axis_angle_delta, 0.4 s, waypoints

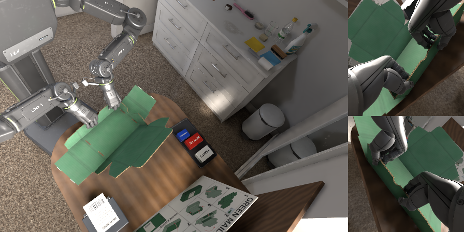R 419 -38 53, 1 0 -100, 97 22 1, 6, tips 15 27 103, 17 47 105, 3 44 104, -11 42 102, -23 44 92. L 431 68 51, -9 3 -100, -94 34 9, 0, tips 15 -27 103, 17 -38 104, 4 -36 101, -10 -38 103, -24 -40 92. Base. Camera 797 -266 888, -11 51 -86, 82 54 22

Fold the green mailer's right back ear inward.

right position: 1.5 -2.3 6.2; rotation: 0.08 -0.07 0.99 8.8; gripper: 3.1; thumb: -0.1 -0.9 0.1; index: 0.0 1.3 0.0; middle: -0.1 1.6 0.1; ring: 0.1 1.8 0.0; little: 0.0 1.9 0.0
left position: -0.1 0.0 -1.0; rotation: 0.31 0.93 -0.21 0.8; thumb: 0.3 -3.1 -1.5; index: -0.2 1.5 -0.8; middle: 0.0 0.1 0.0; ring: 0.0 0.0 0.0; little: 0.0 0.0 0.0
base: 0.0 0.0 0.0
